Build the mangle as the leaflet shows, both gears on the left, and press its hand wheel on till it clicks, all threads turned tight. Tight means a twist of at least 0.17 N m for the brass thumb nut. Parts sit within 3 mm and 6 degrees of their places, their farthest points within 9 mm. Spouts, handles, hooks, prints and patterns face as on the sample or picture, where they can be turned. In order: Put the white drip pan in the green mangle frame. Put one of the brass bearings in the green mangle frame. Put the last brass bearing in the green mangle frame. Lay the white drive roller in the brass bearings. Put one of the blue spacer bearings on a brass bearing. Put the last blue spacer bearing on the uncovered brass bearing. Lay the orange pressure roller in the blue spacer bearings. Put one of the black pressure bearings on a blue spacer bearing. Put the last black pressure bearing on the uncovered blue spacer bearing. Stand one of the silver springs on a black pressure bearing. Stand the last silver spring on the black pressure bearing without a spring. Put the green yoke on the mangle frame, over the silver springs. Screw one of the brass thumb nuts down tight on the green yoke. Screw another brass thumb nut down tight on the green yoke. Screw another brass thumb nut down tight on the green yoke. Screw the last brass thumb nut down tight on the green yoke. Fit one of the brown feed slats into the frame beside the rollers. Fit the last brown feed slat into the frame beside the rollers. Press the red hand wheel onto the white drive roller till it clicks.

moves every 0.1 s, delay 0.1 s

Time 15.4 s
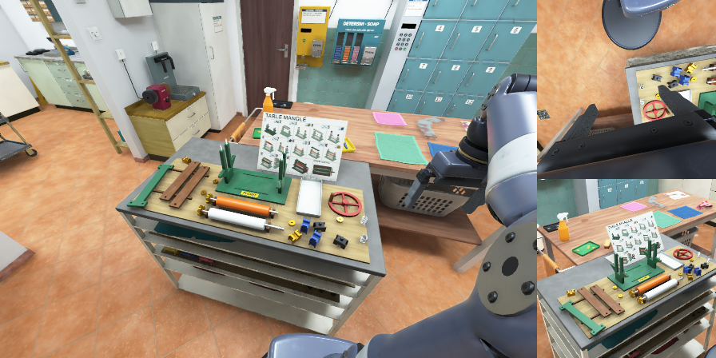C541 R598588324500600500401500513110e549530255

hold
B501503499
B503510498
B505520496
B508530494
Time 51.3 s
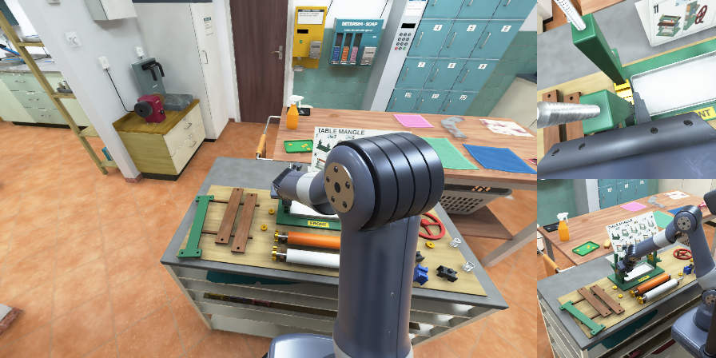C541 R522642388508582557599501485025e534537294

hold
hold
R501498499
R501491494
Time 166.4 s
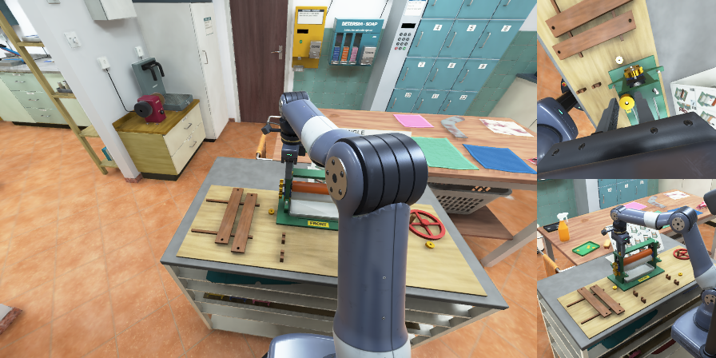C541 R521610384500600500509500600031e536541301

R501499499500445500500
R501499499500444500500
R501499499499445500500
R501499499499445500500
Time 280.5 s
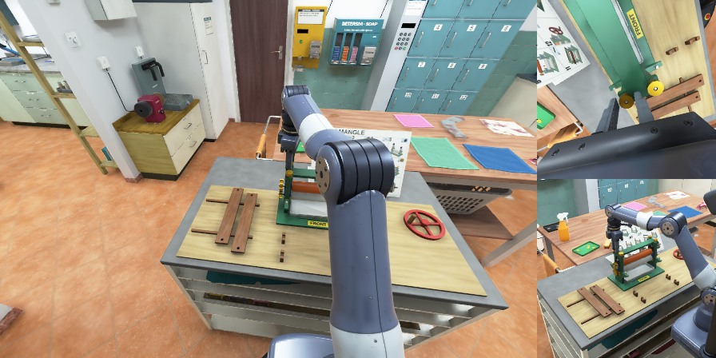C541 R523610396499600500468500405030e536550313

R501499498500501500488
hold
R501499499
hold
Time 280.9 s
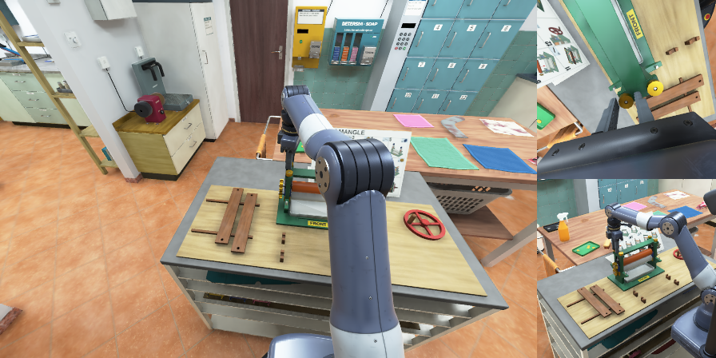C541 R523610396500600500467500406030e536550313

hold
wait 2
R501499499500500500492
R501499499500501500500
R501499499500511500500
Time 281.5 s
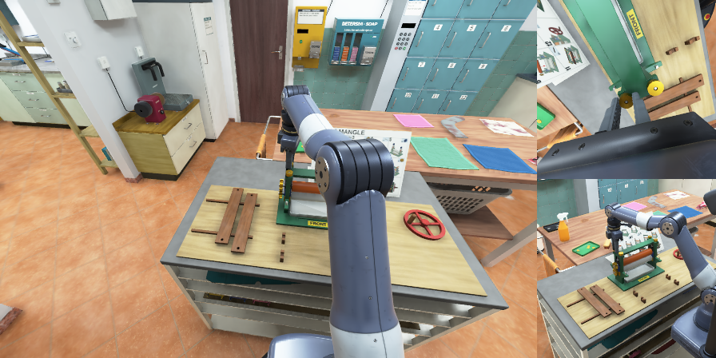C541 R523610396500600500467500406023e536550313

R501499499500523500500
R501499499500537500500
R501500499501547500504
R501500499501552500500
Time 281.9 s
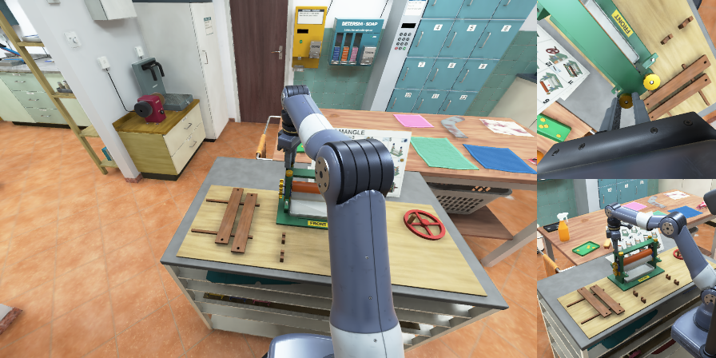C541 R523610396500600500438500421022e536550313

R501500498500554500500
R501500498500555500500
R500499499500555500490
R500499499500555500490
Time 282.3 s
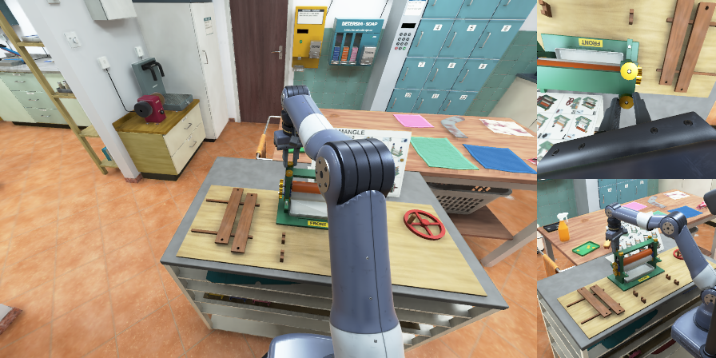C541 R523610396500600501401500488025e536549312

R500499499500556500490
R500499499500555500500
R500499499501555500500
R500499499501555500490
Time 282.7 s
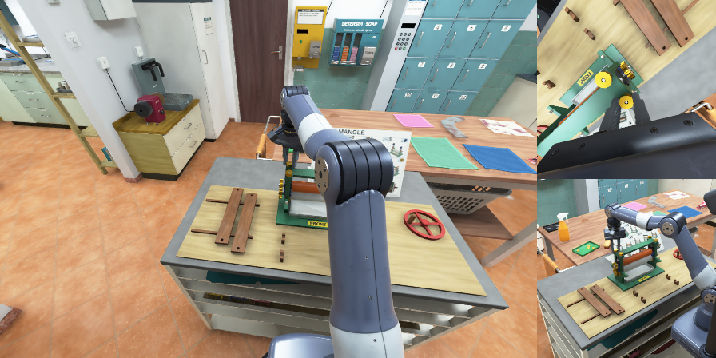C541 R523610396500600500423500563024e536550313

R500499499501556500490
R501499499500555500490
R501499499501556500500
R501500499501557500500
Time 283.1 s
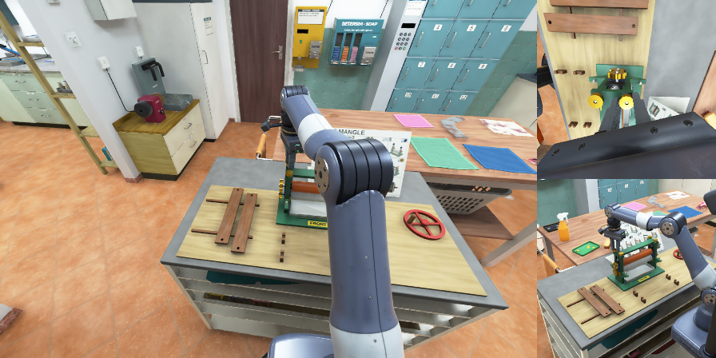C541 R523610396501600500490500600024e536550313

R501500499501554500500
R501500499500542500500
R501499499500532500500
R501499499500519500500
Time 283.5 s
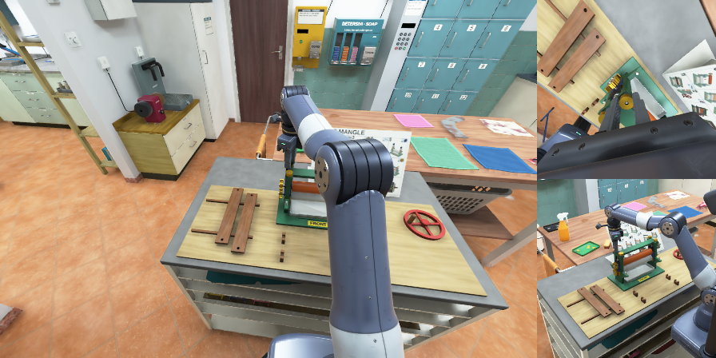C541 R523610396501600500560500580024e536550313

R501499499500508500500
hold
hold
hold
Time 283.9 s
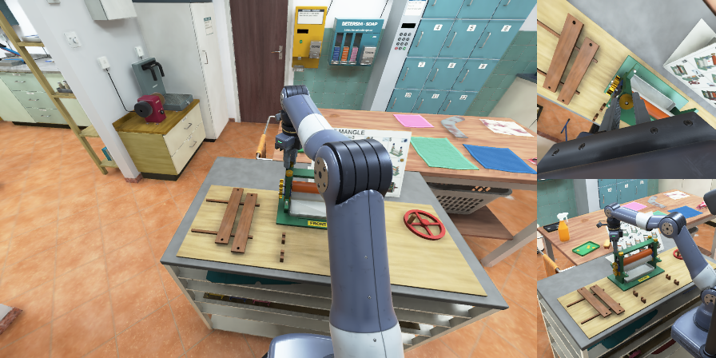C541 R523610396501600500572500569024e536550313

hold
hold
R502499498
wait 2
R502499498501513500500
R502499498501525500500
R501499499500529500500
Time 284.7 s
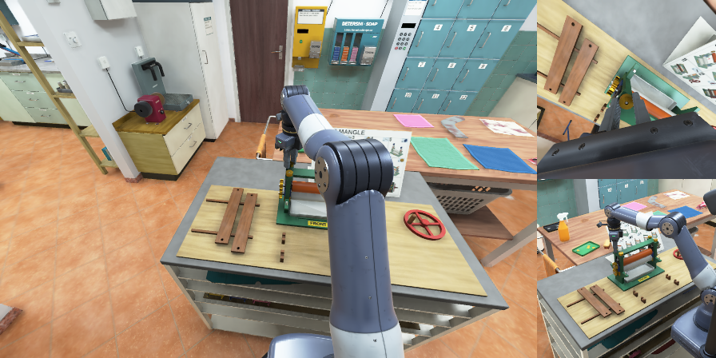C541 R523610396500600500577500564024e536550312

R501499500500527500500
R501499500501518500500
R501499499501507500504
hold
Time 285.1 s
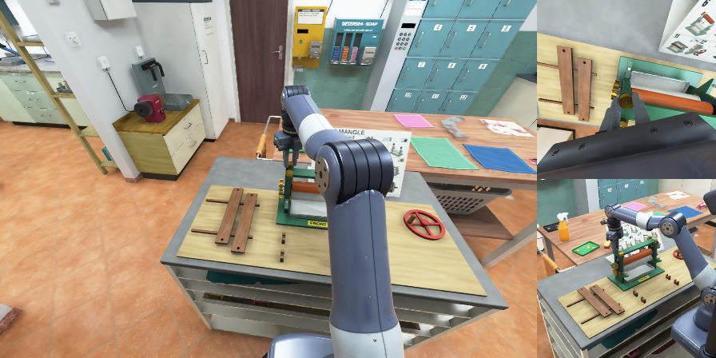C541 R523610396500600500594500533022e536550313

hold
R501499499500500500500
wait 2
R501499499500500500510
R501499499500500500508
hold
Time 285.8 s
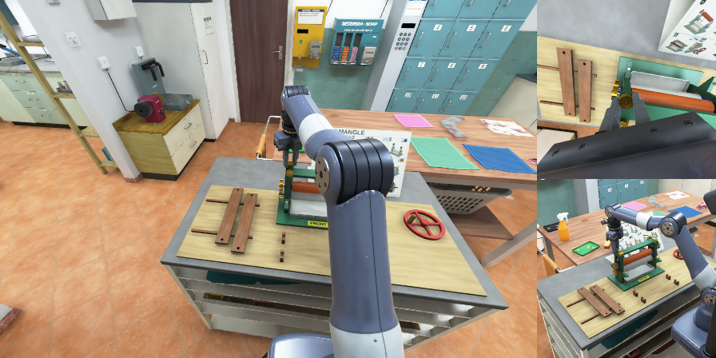C541 R523610396500600500595500532028e536550313

hold
R501499498500494500500
R501499498500484500500
R501499499500471500500
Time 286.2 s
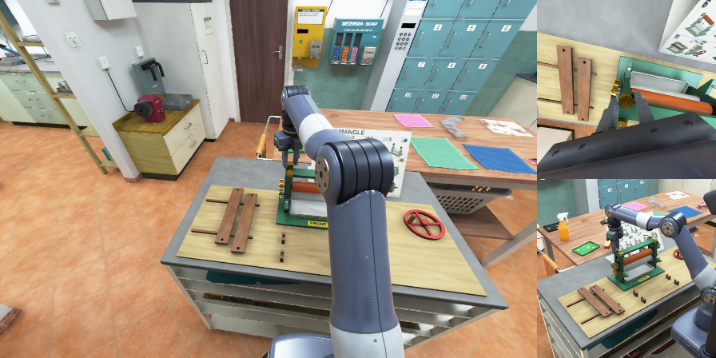C541 R523610396500600500592500538030e536550313

R501499499500458500500
R500499499500450500500
R500499499500448500500
R501499499500447500500
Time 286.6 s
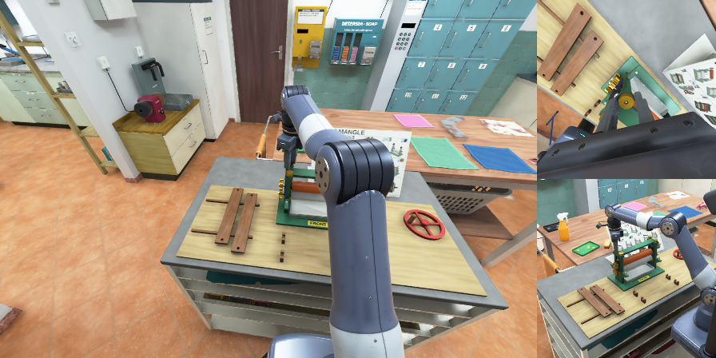C541 R523610396500600500552500586030e536550312

R501499499500447500500
R501499499500454500500
R501499499500464500500
R501499498500477500500
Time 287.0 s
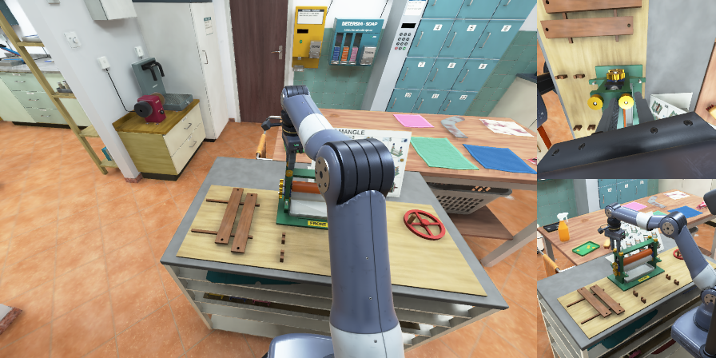C541 R523610396500600501482499598030e536549312

R501499498500490500500
hold
hold
R501499499500500500488
hold
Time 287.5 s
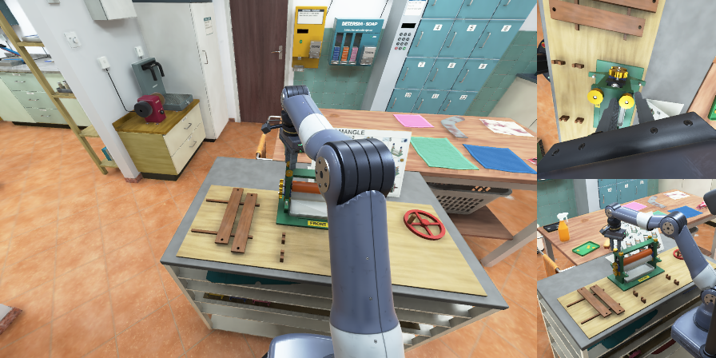C541 R523610396500600501468499595030e536549312

hold
hold
R500499499500501500493
hold
R500499499500506500500
